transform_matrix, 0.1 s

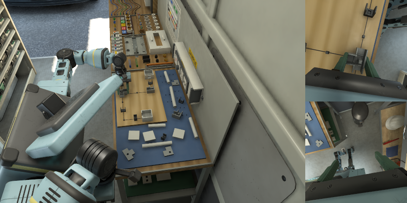R 331 -278 339, 0 0 -100, 0 -100 0, 110. L 378 468 42, 0 -31 -95, -100 -1 0, 47. Base. Camera 417 -559 1009, 10 69 -72, 99 -13 1
right matrix: 1.000 0.000 0.000 0.331 0.000 -1.000 0.000 -0.278 0.000 0.000 -1.000 0.339; gripper: 0.110
left matrix: 0.012 -1.000 0.001 0.378 -0.952 -0.012 -0.307 0.468 0.307 0.002 -0.952 0.042; gripper: 0.047
base: 0.000 0.000 0.000

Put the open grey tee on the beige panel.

left matrix: 0.013 -1.000 0.002 0.378 -0.951 -0.013 -0.307 0.468 0.307 0.002 -0.952 0.031; gripper: 0.037
